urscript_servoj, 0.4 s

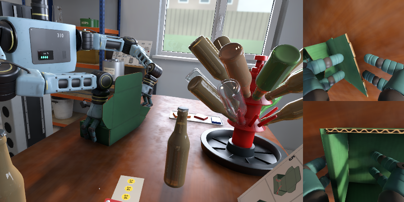R joints 66 25 -85 99 -114 93 162, 424 -65 764, 0 -10 -100, -2 100 -10, 63, tips 19 -40 124, 19 40 124, -19 40 124, -19 -40 124. L joints 88 66 -110 99 -65 66 91, 419 248 790, -17 -42 -89, 33 83 -46, 34, tips 19 25 109, 19 -25 109, -19 -25 109, -19 25 109. Torso joints 622. Base. Camera 907 -622 1136, -41 87 -29, 89 44 7
servoj([1.1448, 0.4388, -1.4795, 1.7211, -1.9971, 1.6253, 2.8201]) # right
rq_move(111) # right
set_thumb([0.019, -0.040, 0.124]) # right
set_index([0.019, 0.040, 0.124]) # right
set_middle([-0.019, 0.040, 0.124]) # right
set_ring([-0.019, -0.040, 0.124]) # right
servoj([1.5446, 1.1568, -1.9182, 1.7356, -1.1379, 1.1468, 1.5927]) # left
rq_move(178) # left
set_thumb([0.019, 0.025, 0.109]) # left
set_index([0.019, -0.025, 0.109]) # left
set_middle([-0.019, -0.025, 0.109]) # left
set_ring([-0.019, 0.025, 0.109]) # left
set_torso([0.622])
set_base([0.000, 0.000, 0.0000])

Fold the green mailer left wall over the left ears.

servoj([1.1430, 0.4182, -1.4963, 1.6960, -2.0073, 1.6351, 2.8248]) # right
rq_move(95) # right
set_thumb([0.019, -0.039, 0.123]) # right
set_index([0.019, 0.046, 0.125]) # right
set_middle([-0.019, 0.044, 0.125]) # right
servoj([1.5681, 1.1473, -1.9463, 1.8312, -1.1555, 0.9880, 1.8802]) # left
set_torso([0.621])
set_base([0.000, 0.000, -0.0001])
